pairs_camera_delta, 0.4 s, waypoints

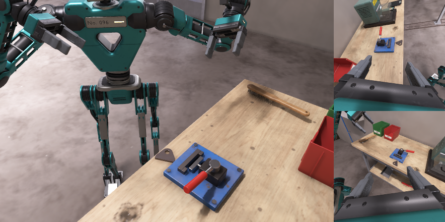R -274 -193 739, 82 55 15, -9 39 -92, 94. L 181 -192 827, -31 93 -20, -70 -8 71, 94. Camera 623, -1 -78 -63

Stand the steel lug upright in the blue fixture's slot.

L: position x=-5 y=+16 z=+13
